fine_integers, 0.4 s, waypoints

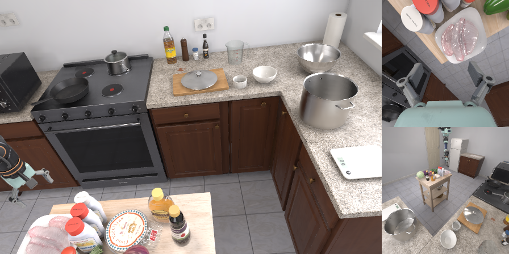R 373 372 252, 4 1 -100, -53 -84 -3, 96. Base. Camera 969 -143 950, -6 74 -67, 99 -2 -11
37283,37226,25238,-29974,8685,-591,9600,0,0,0

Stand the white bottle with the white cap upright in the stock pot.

37909,36993,25150,-30223,7616,-1075,9600,0,0,0
